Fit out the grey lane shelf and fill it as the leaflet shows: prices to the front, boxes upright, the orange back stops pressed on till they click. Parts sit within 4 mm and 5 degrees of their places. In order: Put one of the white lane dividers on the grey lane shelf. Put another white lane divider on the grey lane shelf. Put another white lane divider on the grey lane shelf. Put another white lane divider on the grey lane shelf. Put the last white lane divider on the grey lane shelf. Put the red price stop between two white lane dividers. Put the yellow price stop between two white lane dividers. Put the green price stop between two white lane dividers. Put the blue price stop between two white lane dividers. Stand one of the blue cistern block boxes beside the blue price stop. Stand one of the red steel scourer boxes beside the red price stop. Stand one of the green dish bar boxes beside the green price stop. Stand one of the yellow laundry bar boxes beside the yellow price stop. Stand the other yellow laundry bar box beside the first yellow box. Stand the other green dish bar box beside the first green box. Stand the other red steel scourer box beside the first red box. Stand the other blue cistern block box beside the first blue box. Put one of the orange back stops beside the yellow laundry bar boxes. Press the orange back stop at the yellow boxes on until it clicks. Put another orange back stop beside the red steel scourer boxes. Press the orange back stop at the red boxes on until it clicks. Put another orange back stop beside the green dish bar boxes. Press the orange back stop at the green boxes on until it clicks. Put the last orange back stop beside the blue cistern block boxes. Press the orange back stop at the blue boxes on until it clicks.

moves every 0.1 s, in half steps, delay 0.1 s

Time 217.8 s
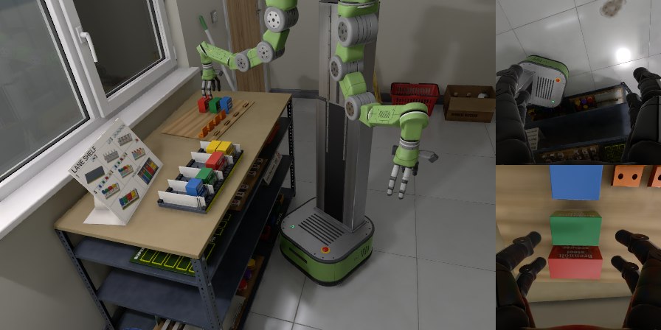C534 R430705759500600500458500409088t519448647i518552647m482552647r482448647e487645709 L611700505500600500438500421126t518574647i518426647m482426647r482574647e594659578

B516508488
hold
hold
hold
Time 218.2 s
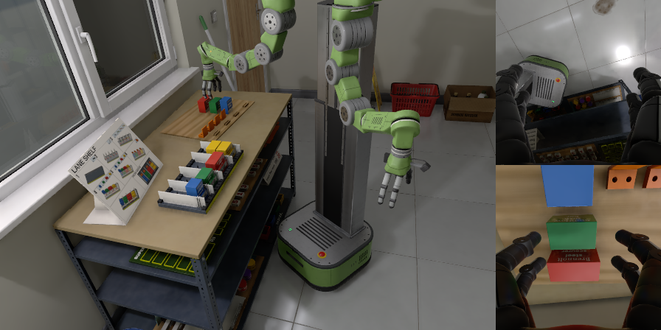C534 R431705758500600500456500410088t519448647i518552647m482552647r482448647e486645705 L604701498500600500436500423126t518574647i518426647m482426647r482574647e587659570

hold
hold
hold
hold
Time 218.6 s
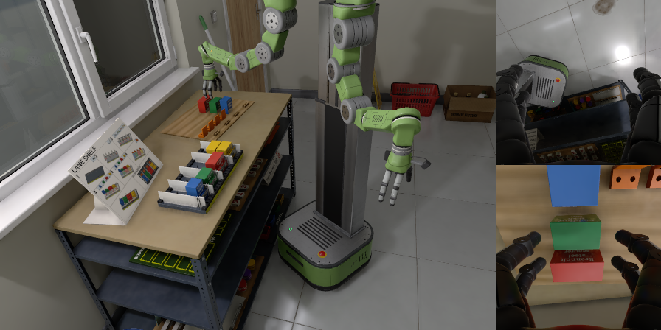C534 R431705759500600499456499410088t519448647i518552647m482552647r482448647e486645705 L604700499500600500436500423126t518574647i518426647m482426647r482574647e587659570

hold
hold
hold
R507510505
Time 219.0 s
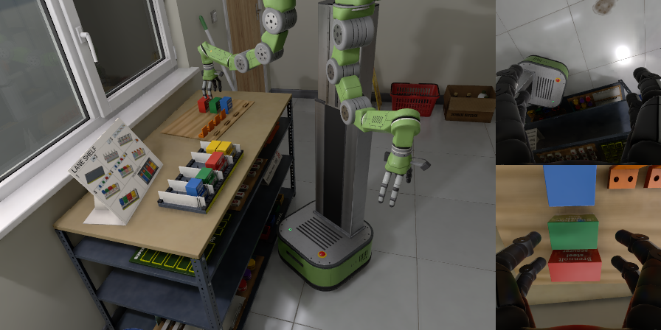C534 R431705759500600500456500410088t519448647i518552647m482552647r482448647e486645705 L604700498500600500436500423126t518574647i518426647m482426647r482574647e587659570

R507522505500502500500
R507530505
R507526505
R507516503
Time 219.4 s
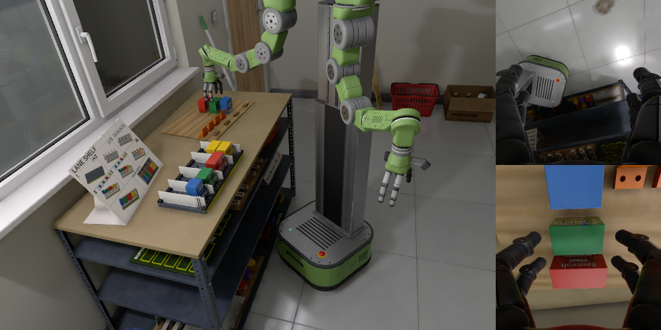C534 R432710760500600499455499411088t519448647i518552647m482552647r482448647e486646706 L604700498500600500436500423126t518574647i518426647m482426647r482574647e587659570

hold
hold
hold
R502510498502500502500
R499522496
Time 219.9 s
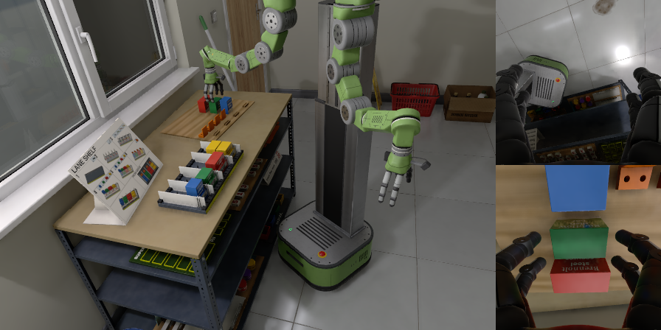C534 R432711760500600500455500411088t519448647i518552647m482552647r482448647e486647706 L604700498500600500436500423126t518574647i518426647m482426647r482574647e587659570

R501530496
R500524500t500503500i500497500m500497500r500503500
R502516500t500508500i500491500m500492500r500508500
Rt500512500i500488500m500488500r500512500
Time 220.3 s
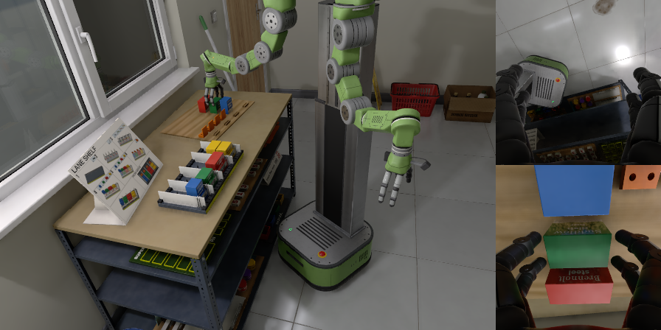C534 R432717760500600500455500411086t519449647i518551647m482551647r482449647e486648706 L604700498500600500436500423126t518574647i518426647m482426647r482574647e587659570

Rt500502500i500496500m500496500r500504500
Rt500505500i500490500m500490500r500510500
Rt500512499i500481498m500480498r500519498
R502500500t500516498i500477497m500476497r500523497
hold
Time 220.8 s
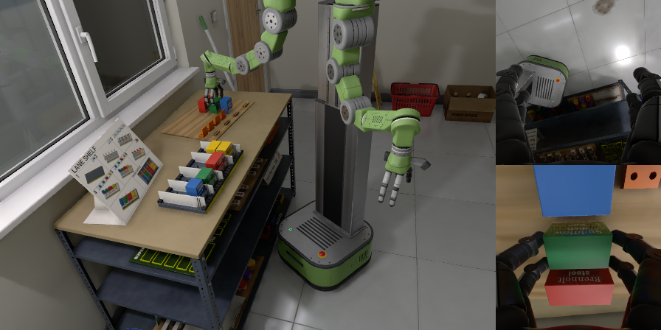C534 R432717760500600500455500411074t519455647i518544647m482544647r482455647e486648706 L604700498500600500436500423126t518574647i518426647m482426647r482574647e587659570

hold
R502478500
R502454500
R500420502
R501396494
